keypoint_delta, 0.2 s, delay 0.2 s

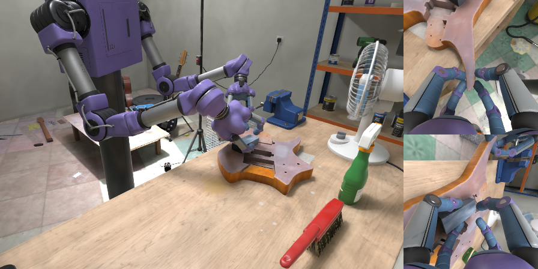R 169 420 833, 57 67 48, 82 -53 -24, 51, tips 0 -39 178, 31 0 175, 0 32 174, -43 4 179. L 173 476 1076, -5 81 -59, -77 -41 -49, 26, tips 0 25 175, 22 -6 174, 3 -20 174, -20 1 174. Camera 504, 1 45 89, 100 -2 0

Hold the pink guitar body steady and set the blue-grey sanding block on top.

R490457491473517507529481491t500483501i520500503m500519503r486496500 L500500500511506506488494492t500498499i498503499m498503498r502498499
